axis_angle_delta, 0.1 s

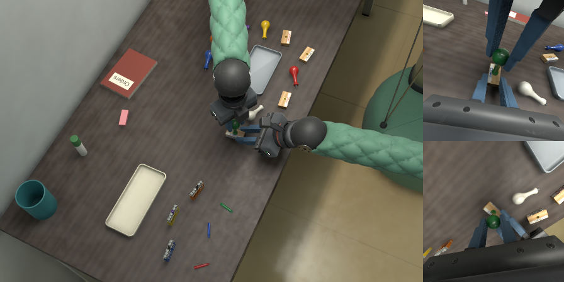R 641 -603 850, 1 0 -100, -82 57 -1, 27. L 641 -580 799, 0 -84 -55, -100 1 0, 24. Camera 1245 -333 2022, -40 -23 -88, -37 93 -8

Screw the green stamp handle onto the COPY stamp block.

right position: 0.0 0.0 0.0; rotation: 0.00 0.02 -1.00 28.5; gripper: 2.4
left position: 0.0 0.0 0.0; rotation: -0.16 -0.42 0.89 0.1; gripper: 0.1
